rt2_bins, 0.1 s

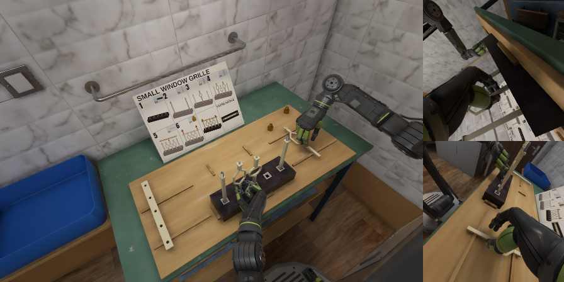R 463 -299 63, -17 1 -99, -1 100 1, 27, tips 15 26 124, 23 68 126, 6 68 125, -10 40 66, -22 39 60. L 421 58 100, 99 -2 -13, 2 100 3, 5, tips 16 -36 124, 24 -56 125, 7 -55 125, -10 -43 56, -22 -42 51. Base. Camera 132 265 731, 61 -27 -74, -49 -87 -10

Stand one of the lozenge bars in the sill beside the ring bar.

0 128 128 128 128 128 128 185 128 128 128 128 128 128 128 128 128 128 128 128 128 128 128 128 128 124 128 128 128 255 128 128 128 128 128 128 128 128 128 128 128 128 128 128 128 128 128 128
